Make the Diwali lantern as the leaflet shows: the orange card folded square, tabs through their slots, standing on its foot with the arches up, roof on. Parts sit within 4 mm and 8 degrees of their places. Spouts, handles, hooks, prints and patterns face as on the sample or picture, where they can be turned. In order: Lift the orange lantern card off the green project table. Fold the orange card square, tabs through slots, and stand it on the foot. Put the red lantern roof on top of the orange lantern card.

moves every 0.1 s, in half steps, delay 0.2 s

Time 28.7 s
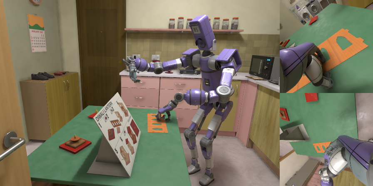C515 R496560611550500414484598490046t515516624i521577626m504577625r488578622e544552683 L546637565500600500600500496019t517477606i517430607m506456574r490460566e641578545

Lt501496500i501504500
Lt501496500i501505500
Lt500499499i500502499
L503504501t500496498i500505498m500500497r500500498
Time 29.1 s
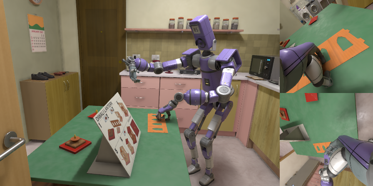C515 R496560611550500414484598490046t515516624i521577626m504577625r488578622e544552683 L546637565500600500600500496015t517475607i518434608m506456574r490460566e641578545

Lt500493497i501507497r500500497
Li501508497m500500497
Lt500492497m500500497r500500497
Lm500500497r500500497
Lm500500497
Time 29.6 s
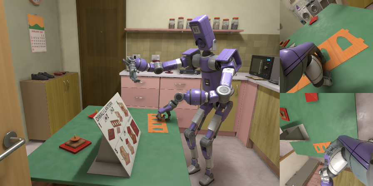C515 R496560611550500414484598490046t515516624i521577626m504577625r488578622e544552683 L546637565500600500600500496015t517475607i517433608m506456571r490459563e641578545

Lm500500497r500500497
Rt500501500i500499500r500499500 L500502500
R498500501 L500500500i502509497m500500497r500499497
R498498501 L500496500
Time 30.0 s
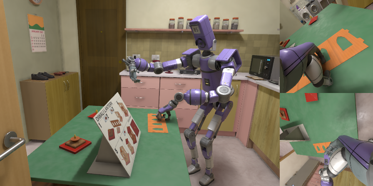C515 R496560611550500414484598490046t515516624i521577626m504577625r488578622e544552683 L546637565500600500600500496015t517475607i517433608m506456568r490459560e641578545

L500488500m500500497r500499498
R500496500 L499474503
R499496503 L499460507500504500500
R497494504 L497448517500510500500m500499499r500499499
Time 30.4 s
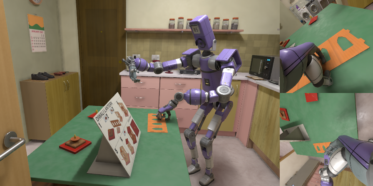C515 R496560611550500414484598490045t515517624i521577626m504577625r488577622e544552683 L546636565501600500600499496015t517474607i518433608m506456564r490458557e641577545

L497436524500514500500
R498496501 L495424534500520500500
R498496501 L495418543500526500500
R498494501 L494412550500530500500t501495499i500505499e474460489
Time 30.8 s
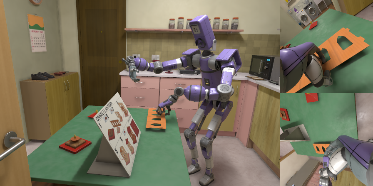C515 R495559611550500414484598490045t515517624i521577626m504577625r488577622e544551683 L545626569500600499599500490015t517474607i518433608m506455563r490457556e640574543

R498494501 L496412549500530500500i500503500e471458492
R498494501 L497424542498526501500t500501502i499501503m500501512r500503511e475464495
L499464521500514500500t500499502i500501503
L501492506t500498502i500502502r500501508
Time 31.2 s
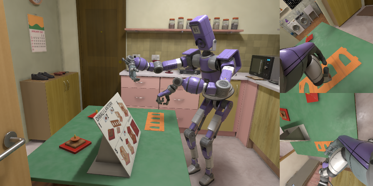C515 R495558612550500414484598490045t515517624i521577626m504577625r488577622e544550683 L544608578499600499596500470001t518465604i519444605m506455563r490457556e635566541

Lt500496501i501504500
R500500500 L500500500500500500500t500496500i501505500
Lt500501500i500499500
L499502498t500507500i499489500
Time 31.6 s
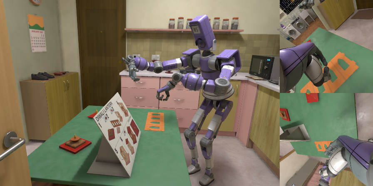C515 R495558612550500414484598490045t515517624i521577626m504577625r488577622e544550683 L544603581499600499593500464000t518464606i519446608m506456574r490460566e634564540

L501504497500498500500t499513500i498483500
L501508493500496500500t499515501i497482500
L502514490500492500500t499512501i498487500
L500520487502490499500t499508501
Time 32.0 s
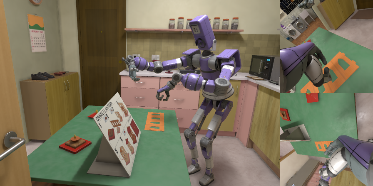C515 R495558612550500414484598490045t515517624i521577626m504577625r488577622e544550683 L544604580499600499594500465007t517469606i519437608m506456574r490460566e634564540

L501526484502490499500t500504500
L502532481500488500500t500502499
L501540479500486500500
L501542479500486500500
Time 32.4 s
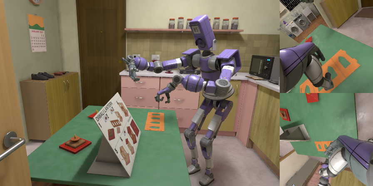C515 R495558612550500414484598490045t515517624i521577626m504577625r488577622e544550683 L544607578500600500596500470026t516481607i516425608m506456574r490460566e635566540

L501546479500486500500
L500544482500488500500
L499538485500490500500
L500530487500492500500
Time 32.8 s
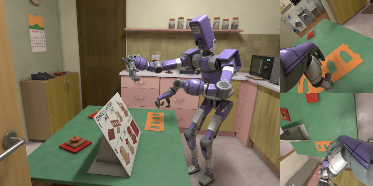C515 R495558612550500414484598490045t515517624i521577626m504577625r488577622e544550683 L545616574500600499598500480027t517482606i516424608m506456574r490460566e638570541

L500526491500494500500
L501518493500496500500
L500512496
L501506497500498500500
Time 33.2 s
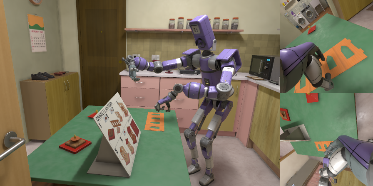C515 R495558612550500414484598490045t515517624i521577626m504577625r488577622e544550683 L545623571500600500599500486027t517482606i516424608m506456574r490460566e639573543

hold
hold
L500508500
L500518500
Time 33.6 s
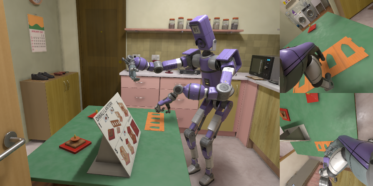C515 R495558612550500414484598490045t515517624i521577626m504577625r488577622e544550683 L545624570500600500599500487027t517482606i516424608m506456574r490460566e639573543

L500532500
L500542500
L500544500
L500538500
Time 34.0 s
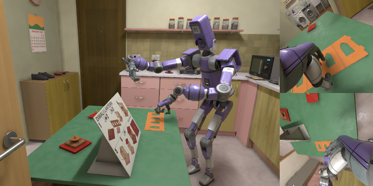C515 R495558612550500414484598490045t515517624i521577626m504577625r488577622e544550683 L545628570500600500599500487027t517482606i516424608m506456574r490460566e640575544

L498526501
L500520500e499502503
L500512500
L500506500
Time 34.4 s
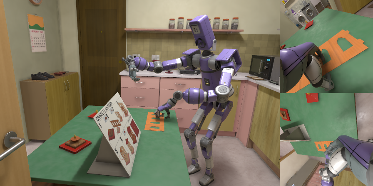C515 R495558612550500414484598490045t515517624i521577626m504577625r488577622e544550683 L545636570500600500599500487027t517482606i516424608m506456574r490460566e639578546

hold
hold
Lt500495500i500505500
L502504499
Li500505500
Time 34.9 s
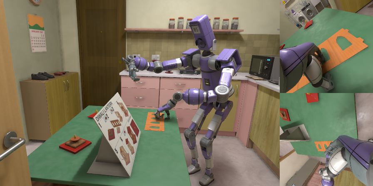C515 R495558612550500414484598490045t515517624i521577626m504577625r488577622e544550683 L545637570500600500599500487027t517482606i517425607m506456574r490460566e639578546

Li500505500
hold
L500502500t500499500i500504501
Lt501497500i501504501
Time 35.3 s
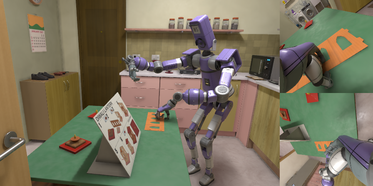C515 R495558612550500414484598490045t515517624i521577626m504577625r488577622e544550683 L545637570500600500599500487018t517477606i517431607m506456574r490460566e639578546

Lt501496500i501504501
Li500502500
Lt500498499i500502499m500500499
Lt500495498i501505498m500500497r500500497
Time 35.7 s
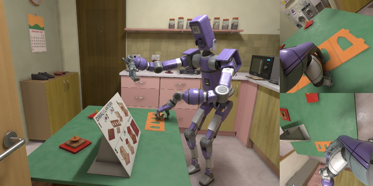C515 R495558612550500414484598490045t515517624i521577626m504577625r488577622e544550683 L545637570500600500599500488015t517475607i518434608m506456574r490460566e639578546

Lt500493497i501508497
Lm500500497r500500497
Lt500492497i501509497m500500497r500500497
Lm500500497
Lm500500497r500500497
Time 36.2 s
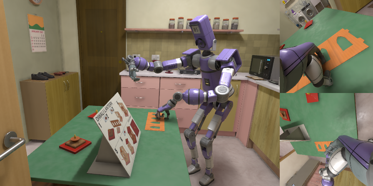C515 R495558612550500414484598490045t515517624i521577626m504577625r488577622e544550683 L545637571500600500599500487015t517475607i517434608m506456571r490460563e639578546

hold
Lm500500497r500499497
L500502500
L500500500m500500497r500499498
R500498500 L500496500
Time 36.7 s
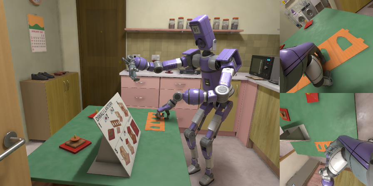C515 R495558612550500414484598490045t515517624i521577626m504577625r488577622e544550683 L545637571500600500599500487015t517475607i517434608m506456567r490459559e639578546

L500490500m500499498r500499499
R499496503 L500484500
L500474500
R499498503 L498466505500502500500
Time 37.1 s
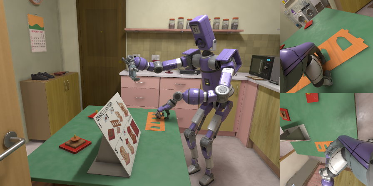C515 R495558612550500414484598490045t515517624i521577626m504577625r488577622e544550683 L545636571500600500599500487015t517475607i517434608m506456564r490458557e639577546

L497456511500506500500
R499498503 L497448515500512500500
L497440520500514500500
R500496500 L497430524498518501500
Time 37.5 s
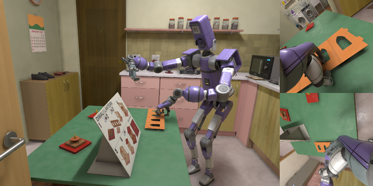C515 R495557612550500414484598490045t515517624i521577626m504577625r488577622e544550683 L544628572500600500599500485015t517475607i517434608m506455563r490458556e639574544

R500496500 L498428530498520501500
L497422533500524500500e478462489
R499498503502502499500 L496420536500526500500e475458490
L498420535500528500500
